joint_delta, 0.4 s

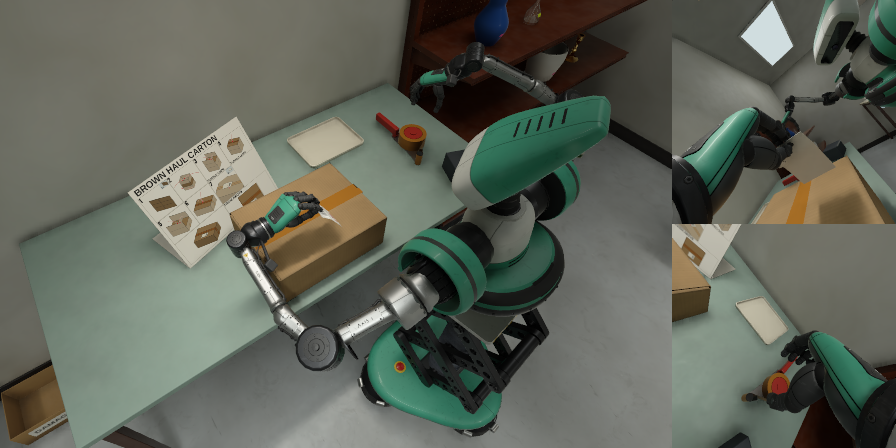R joints 109 75 -74 113 87 -79 25, 500 -275 298, 1 0 -100, 97 26 1, 62, tips 15 8 124, 21 85 125, 4 85 125, -12 86 122, -27 88 109. L joints 34 71 -19 91 -11 88 96, 418 264 268, -8 -86 -50, 6 50 -86, 0, tips 17 -46 123, 23 -55 125, 6 -55 125, -12 -47 119, -28 -52 109. Torso joints 217. Base. Camera -117 676 1104, 44 -40 -80, -67 -74 1

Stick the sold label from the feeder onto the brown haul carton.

R500499500499499501500501t500500500i500500500m500500500r500500500l500500500 L502498499498499501501500t501474486i496521490m499513493r500500500l500499499 B504504501
